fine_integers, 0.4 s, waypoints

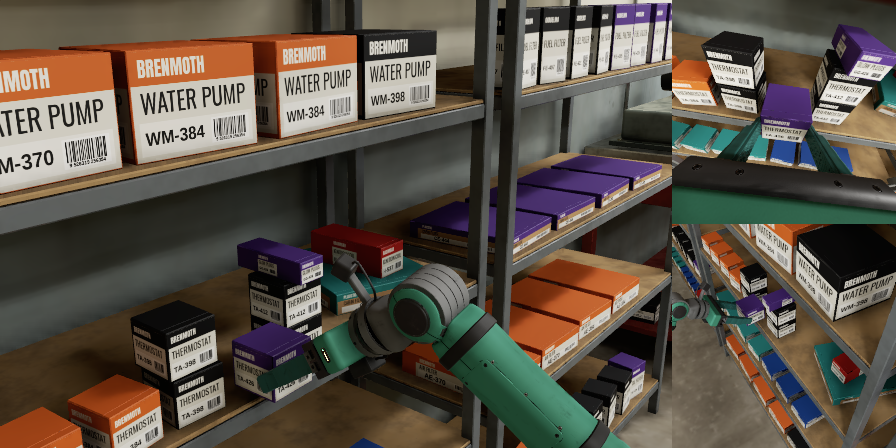R 442 -590 52, 2 -82 -58, -100 -2 0, 78. Camera 1070 62 534, -71 -64 -29, -66 75 -2
44166,-59021,5247,16668,-16288,8668,7814

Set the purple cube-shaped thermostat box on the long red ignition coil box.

38790,-54138,8230,16649,-16309,8629,7467
